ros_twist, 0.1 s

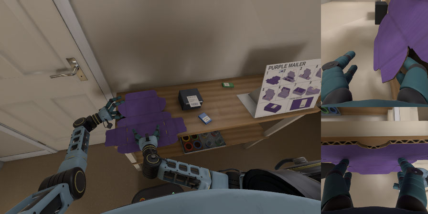R 420 0 829, 87 1 -49, -1 100 1, 107, tips 17 -64 132, 19 60 133, -19 65 132, -19 -65 132. L 584 109 875, 42 -91 0, 0 0 -100, 86, tips 18 53 130, 19 -50 131, -19 -50 131, -19 50 131. Base. Head -12 53. Camera 124 -15 1424, 59 -12 -80, -20 -98 0

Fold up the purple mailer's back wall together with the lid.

right_twist: {linear: {x: 0.000, y: 0.000, z: 0.000}, angular: {x: 0.00, y: 0.00, z: 0.00}}
right_gripper: {position: 0.112}
right_thumb: {thumb_x: -0.007, thumb_y: -0.012, thumb_z: -0.005}
right_index: {index_x: 0.000, index_y: 0.012, index_z: -0.010}
right_middle: {middle_x: 0.000, middle_y: 0.000, middle_z: 0.000}
right_ring: {ring_x: 0.000, ring_y: 0.000, ring_z: 0.000}
left_twist: {linear: {x: -0.063, y: 0.018, z: 0.076}, angular: {x: -0.44, y: 0.01, z: -0.36}}
left_gripper: {position: 0.084}
left_thumb: {thumb_x: -0.003, thumb_y: -0.009, thumb_z: 0.012}
left_index: {index_x: 0.000, index_y: 0.000, index_z: 0.000}
left_middle: {middle_x: 0.000, middle_y: 0.000, middle_z: 0.000}
left_ring: {ring_x: 0.000, ring_y: 0.000, ring_z: 0.000}
cmd_vel: {linear: {x: 0.000, y: 0.000}, angular: {z: 0.00}}
head: {pan: 0.00, tilt: 0.00}
